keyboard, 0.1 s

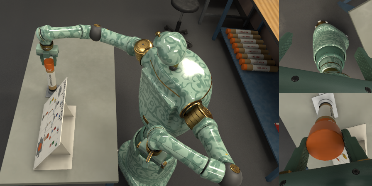R -352 1155 1143, -1 100 -2, 100 1 4, 55. L 198 1082 535, 0 100 0, -78 0 62, 110. Base. Camera 1409, 11 76 64, 99 -15 0

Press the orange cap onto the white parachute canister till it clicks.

R> f1 z25
